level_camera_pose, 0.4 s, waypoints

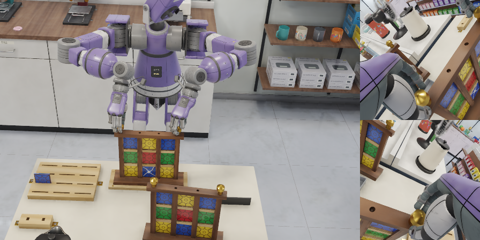R -190 1072 1445, 1 100 0, -23 0 -97, 30, tips 15 24 124, 23 70 125, 6 70 125, -10 41 65. L 41 1071 1444, 1 100 0, 46 0 89, 31, tips 15 -24 124, 23 -70 125, 6 -70 125, -10 -40 65. Base. Camera 1367, 3 58 81, 100 -5 0
R453768611501600500477500403030t500500500i500500500m500500500r500500500 L510768611501600500546500589031t500500500i500500500m500500500r500500500 B500500500

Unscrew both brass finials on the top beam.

R452768611500600500417500444030r500499501 L510768610500600500594499534031r500500501
